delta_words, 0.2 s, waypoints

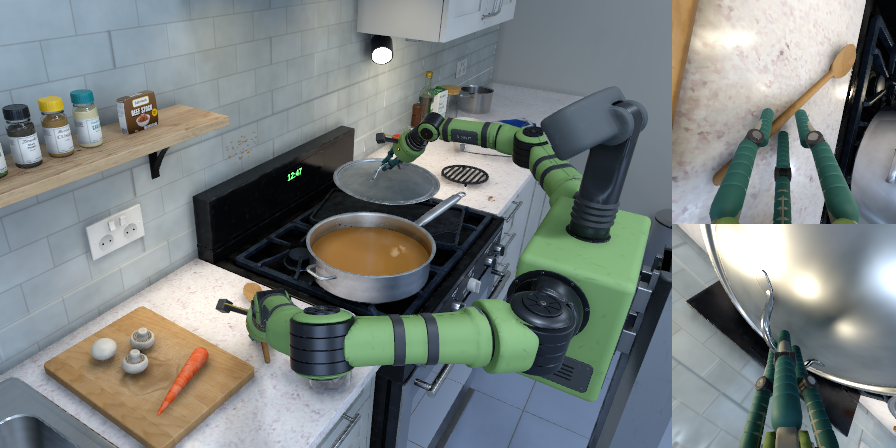R 179 624 1563, -43 72 54, 45 69 -57, 16. L -142 790 957, -18 76 62, -20 -65 74, 31. Camera 1722, 1 47 88, 100 -3 0

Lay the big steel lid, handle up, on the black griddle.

R left 1 down 53 away 1 tipaway 0 close 16 L up 11 near 2 tipnear 2 ccw 5 tipright 3 open 4
